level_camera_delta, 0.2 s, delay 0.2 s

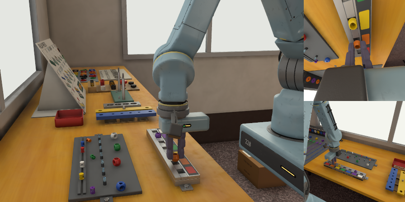R 44 277 625, 0 100 0, 98 0 21, 13. Base. Camera 321, 0 24 97, 100 1 0

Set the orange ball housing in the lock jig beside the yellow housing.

R500510500500500500487 B500500500
